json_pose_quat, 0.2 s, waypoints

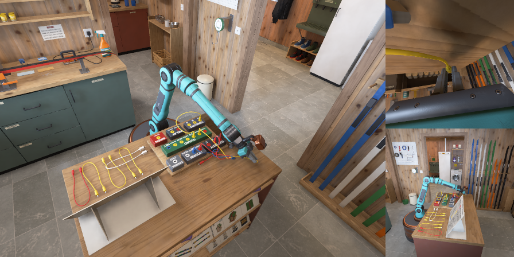R 779 509 38, 45 61 -66, -80 60 0, 12. Base. Camera 1442 -65 979, -71 20 -67, 23 97 4
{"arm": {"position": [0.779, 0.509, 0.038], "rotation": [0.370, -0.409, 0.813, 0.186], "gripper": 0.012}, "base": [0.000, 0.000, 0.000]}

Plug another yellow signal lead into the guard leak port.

{"arm": {"position": [0.779, 0.509, 0.060], "gripper": 0.000}}
